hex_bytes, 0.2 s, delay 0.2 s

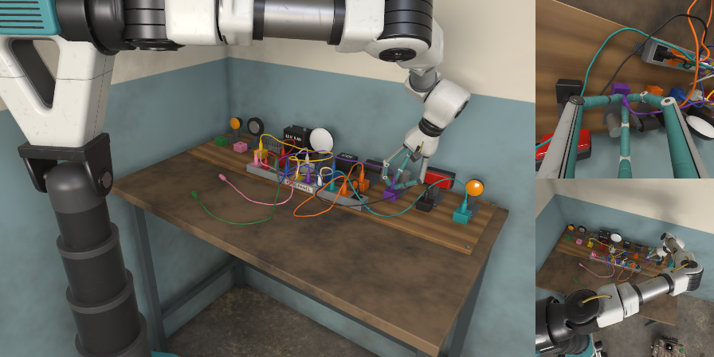R 347 547 1030, -23 91 34, -51 -41 76, 7, tips 0 -10 197, 8 5 198, -8 6 198. Base. Camera 608, -1 46 89, 100 1 0

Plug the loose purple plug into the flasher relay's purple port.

7EE7FD8067F380E80DD9E800800800800800800800800800800800800
